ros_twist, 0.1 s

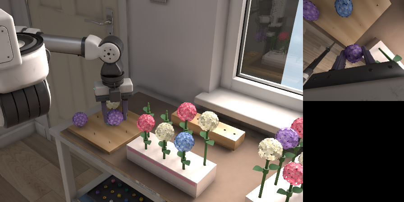R 541 155 881, 0 1 -100, 92 -40 0, 49. Base. Camera 120 -595 1408, 53 70 -48, 80 -60 0

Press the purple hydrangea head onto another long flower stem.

twist: {linear: {x: 0.073, y: -0.100, z: 0.193}, angular: {x: 0.00, y: 0.00, z: 0.00}}
gripper: {position: 0.044}
cmd_vel: {linear: {x: 0.000, y: 0.000}, angular: {z: 0.00}}
